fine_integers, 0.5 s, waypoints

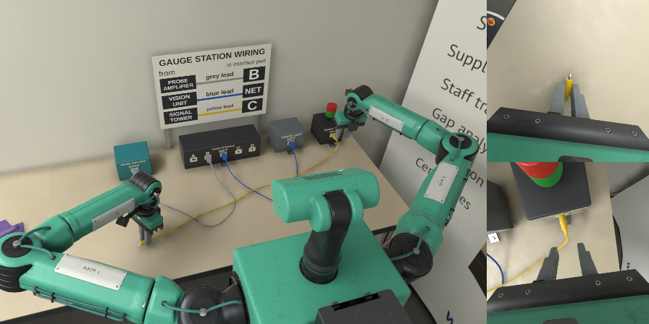R 712 -445 953, 23 0 -97, -5 -100 -1, 32. L 464 345 892, -8 13 -99, 86 51 -1, 11. Base. Camera -353 315 1927, 70 -24 -67, -29 -96 3
71162,-44523,95279,-31184,746,-3605,3206,46402,34519,89180,-14944,-26073,-1047,1116,0,0,0

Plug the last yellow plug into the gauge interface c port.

59354,-44799,100743,-30877,6783,-2565,3205,50185,28988,93684,-19654,-22930,-1521,6,0,1,3
